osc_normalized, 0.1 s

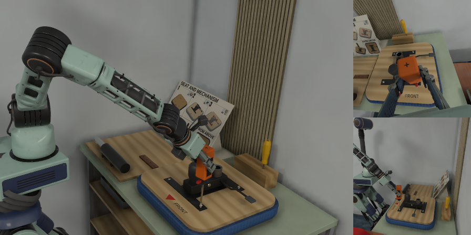R 444 -362 948, 68 7 -73, 10 -99 0, 41. Base. Camera -390 -1142 1563, 62 69 -37, 76 -65 6

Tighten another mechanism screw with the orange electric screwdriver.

[-0.003, -0.007, -0.007, 0.000, 0.000, 0.000, 0.54, 0.000, 0.000, 0.000]
